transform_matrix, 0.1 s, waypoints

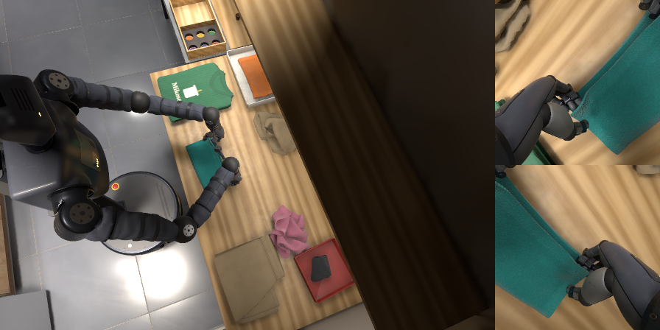R 540 -133 801, -56 -13 -82, 80 18 -57, 27, tips 15 26 124, 21 68 125, 4 68 125, -13 69 122, -27 70 110. L 538 84 806, -55 10 -83, -81 15 56, 27, tips 15 -26 125, 21 -68 126, 4 -68 125, -13 -69 122, -28 -70 109. Base. Camera 429 -482 2136, 17 27 -95, 94 -35 7
right matrix: -0.225 0.797 -0.560 0.540 0.974 0.184 -0.129 -0.133 0.001 -0.575 -0.818 0.801; gripper: 0.027; thumb: 0.015 0.026 0.124; index: 0.021 0.068 0.125; middle: 0.004 0.068 0.125; ring: -0.013 0.069 0.122; little: -0.027 0.070 0.110
left matrix: -0.185 -0.811 -0.555 0.538 -0.983 0.153 0.104 0.084 0.000 0.564 -0.825 0.806; gripper: 0.027; thumb: 0.015 -0.026 0.125; index: 0.021 -0.068 0.126; middle: 0.004 -0.068 0.125; ring: -0.013 -0.069 0.122; little: -0.028 -0.070 0.109
base: 0.000 0.000 0.000

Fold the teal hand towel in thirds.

right matrix: -0.225 0.848 -0.479 0.576 0.974 0.197 -0.109 -0.133 0.002 -0.491 -0.871 0.817; gripper: 0.036; thumb: 0.015 0.022 0.124; index: 0.021 0.072 0.125; middle: 0.004 0.073 0.125; ring: -0.013 0.072 0.122; little: -0.027 0.076 0.110
left matrix: -0.184 -0.864 -0.469 0.574 -0.983 0.160 0.092 0.084 -0.004 0.478 -0.878 0.822; gripper: 0.035; thumb: 0.015 -0.023 0.125; index: 0.021 -0.071 0.126; middle: 0.004 -0.072 0.125; ring: -0.013 -0.073 0.122; little: -0.028 -0.074 0.109
